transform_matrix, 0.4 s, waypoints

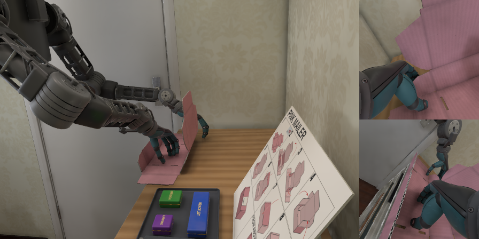R 466 45 838, 27 -11 -96, 44 90 2, 49, tips 15 13 124, 20 76 125, 4 79 125, -13 81 121. L 587 228 843, 6 -31 -95, -98 14 -11, 56, tips 15 -11 124, 21 -82 125, 4 -82 125, -12 -83 122. Base. Camera 535 -976 1283, -1 96 -28, 100 -1 -7
right matrix: -0.855 0.443 0.269 0.466 0.429 0.896 -0.113 0.045 -0.291 0.019 -0.957 0.838; gripper: 0.049; thumb: 0.015 0.013 0.124; index: 0.020 0.076 0.125; middle: 0.004 0.079 0.125; ring: -0.013 0.081 0.121
left matrix: -0.167 -0.984 0.064 0.587 -0.941 0.140 -0.307 0.228 0.294 -0.112 -0.949 0.843; gripper: 0.056; thumb: 0.015 -0.011 0.124; index: 0.021 -0.082 0.125; middle: 0.004 -0.082 0.125; ring: -0.012 -0.083 0.122
base: 0.000 0.000 0.000

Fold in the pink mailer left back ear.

right matrix: -0.856 0.445 0.264 0.465 0.428 0.896 -0.122 0.043 -0.291 0.008 -0.957 0.824; gripper: 0.051; thumb: 0.015 0.016 0.124; index: 0.022 0.084 0.125
left matrix: -0.167 -0.984 0.064 0.587 -0.941 0.140 -0.308 0.228 0.294 -0.111 -0.949 0.843; thumb: 0.015 -0.012 0.124
